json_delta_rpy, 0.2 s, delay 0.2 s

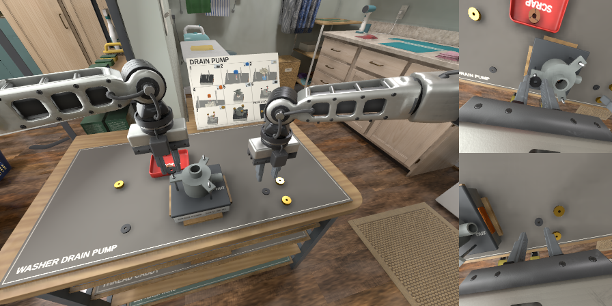R 424 -175 91, 0 0 -100, 8 -100 0, 34. L 445 74 147, -1 0 -100, 7 -100 0, 23. Base. Camera 122 -15 465, 73 -13 -67, -18 -98 0

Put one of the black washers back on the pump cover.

{"right": {"position": {"x": -0.4, "y": -1.4, "z": -10.3}}, "left": {"position": {"x": 0.1, "y": 0.6, "z": -1.8}, "grip": 0.16}}
